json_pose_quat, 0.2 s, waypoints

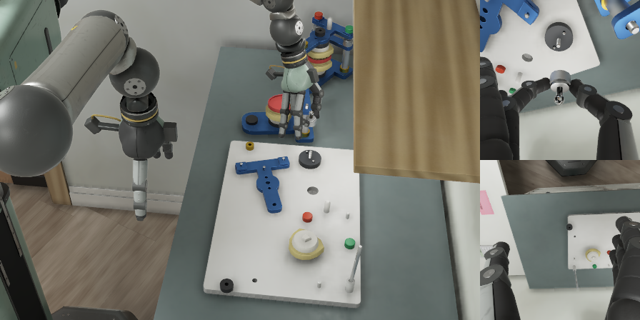R 351 -134 378, 0 0 -100, 0 100 0, 126, tips 0 -75 145, 23 74 147, 0 74 147, -23 74 147. L 645 324 156, 30 -22 -93, 59 81 0, 20, tips 0 20 144, 23 -86 142, 0 -18 146, -23 -77 145. Base. Camera 585 -939 1223, -6 72 -70, 100 9 0
{"right": {"position": [0.351, -0.134, 0.378], "rotation": [0.002, 0.000, -1.000, 0.000], "gripper": 0.126, "thumb": [0.000, -0.075, 0.145], "index": [0.023, 0.074, 0.147], "middle": [0.000, 0.074, 0.147], "ring": [-0.023, 0.074, 0.147]}, "left": {"position": [0.645, 0.324, 0.156], "rotation": [0.182, 0.303, 0.933, -0.061], "gripper": 0.020, "thumb": [0.000, 0.020, 0.144], "index": [0.023, -0.086, 0.142], "middle": [0.000, -0.018, 0.146], "ring": [-0.023, -0.077, 0.145]}, "base": [0.000, 0.000, 0.000]}

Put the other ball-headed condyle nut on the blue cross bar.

{"right": {"position": [0.351, -0.134, 0.379], "rotation": [0.001, 0.000, -1.000, 0.000]}, "left": {"position": [0.638, 0.374, 0.160], "rotation": [0.182, 0.277, 0.942, -0.054], "gripper": 0.006, "thumb": [0.000, 0.005, 0.138], "index": [0.023, -0.089, 0.140], "middle": [0.000, 0.005, 0.136]}}
